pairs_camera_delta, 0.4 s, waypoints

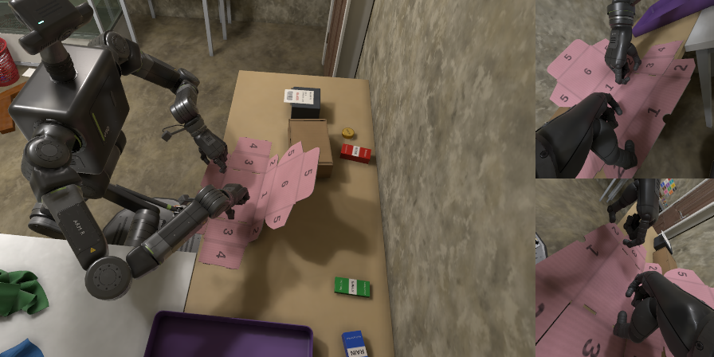R -103 96 1190, 21 61 77, 19 -80 58, 16, tips 17 25 106, 17 69 108, 7 43 74, -10 41 66, -21 39 59. L -182 -36 1266, 7 65 75, -76 -45 46, 33, tips 15 -13 109, 15 -80 110, 6 -43 74, -10 -40 66, -21 -39 59. Base. Camera 1053, 1 -59 -81

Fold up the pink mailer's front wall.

R: position x=+17 y=+22 z=+23 rotation rx=-0.3 ry=+1.0 rz=+0.2 grip=+1 thumb thumb_x=-1 thumb_y=+0 thumb_z=+0 index index_x=+0 index_y=-1 index_z=+0 middle middle_x=+0 middle_y=+0 middle_z=+0 ring ring_x=+0 ring_y=+0 ring_z=+0 little little_x=+0 little_y=+0 little_z=+0 | L: position x=-31 y=+53 z=+0 rotation rx=-1.6 ry=-2.9 rz=-10.5 grip=-1 thumb thumb_x=+0 thumb_y=+0 thumb_z=+0 index index_x=+0 index_y=+0 index_z=+0 middle middle_x=+0 middle_y=+0 middle_z=+0 ring ring_x=+0 ring_y=+0 ring_z=+0 little little_x=+0 little_y=+0 little_z=-1 | base forward=+0 left=+0 turn_left=+0.0
